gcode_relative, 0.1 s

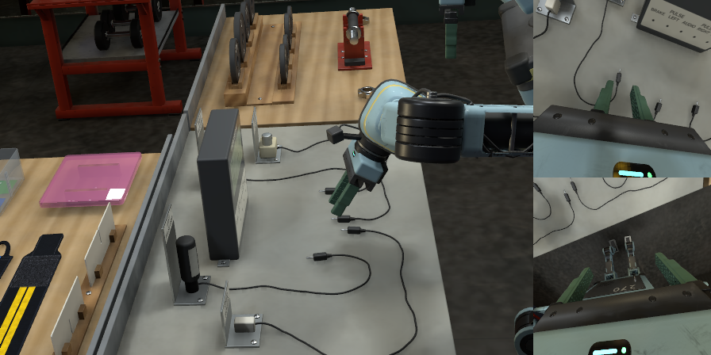R 287 -83 1193, 0 0 -100, 0 -100 0, 110. L 493 191 970, 51 13 -85, 23 -97 -1, 31. Base. Camera 280 1643 1831, 20 -86 -48, -98 -19 -8

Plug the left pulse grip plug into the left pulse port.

T2 G91 G1 X4.1 Y1.4 Z-15.0 A0.1 B-1.0 C0.4 S30.9
